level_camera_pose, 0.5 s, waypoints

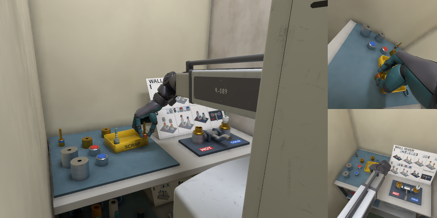R -69 344 832, 0 100 0, -100 0 -8, 16, tips 15 32 121, 23 61 123, 6 64 122, -8 29 69, -16 31 59. Base. Camera 433, 1 28 96, 100 -2 0
R483586458500600500400500492016t500500500i500500500m500500500r500500500l500500500 B500500500

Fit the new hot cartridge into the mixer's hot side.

R509581469500600500400500502001t501512496i499493498m500493498r500499496l500500499
